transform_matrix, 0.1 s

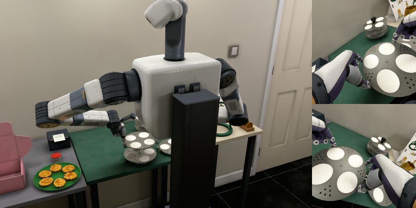R 429 -88 122, 4 26 -96, 99 -11 1, 55, tips 9 -1 125, 14 92 127, 6 45 63, -10 43 56, -22 42 51. L 457 68 121, -5 -25 -97, -97 24 -1, 54, tips 9 1 125, 13 -92 127, 6 -45 63, -11 -42 56, -22 -42 51. Base. Camera -887 499 937, 84 -38 -39, -41 -91 1
right matrix: 0.105 0.994 0.040 0.429 0.959 -0.112 0.262 -0.088 0.265 0.011 -0.964 0.122; gripper: 0.055; thumb: 0.009 -0.001 0.125; index: 0.014 0.092 0.127; middle: 0.006 0.045 0.063; ring: -0.010 0.043 0.056; little: -0.022 0.042 0.051
left matrix: -0.238 -0.970 -0.054 0.457 -0.936 0.244 -0.254 0.068 0.260 -0.010 -0.966 0.121; gripper: 0.054; thumb: 0.009 0.001 0.125; index: 0.013 -0.092 0.127; middle: 0.006 -0.045 0.063; ring: -0.011 -0.042 0.056; little: -0.022 -0.042 0.051
base: 0.000 0.000 0.000

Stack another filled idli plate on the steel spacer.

right matrix: 0.105 0.994 0.042 0.429 0.957 -0.112 0.266 -0.085 0.269 0.012 -0.963 0.121; gripper: 0.039; thumb: 0.015 0.004 0.127; index: 0.016 0.087 0.127
left matrix: -0.240 -0.969 -0.055 0.457 -0.934 0.246 -0.261 0.063 0.266 -0.011 -0.964 0.121; gripper: 0.039; thumb: 0.015 -0.005 0.127; index: 0.015 -0.087 0.127; ring: -0.011 -0.043 0.056; little: -0.021 -0.041 0.052
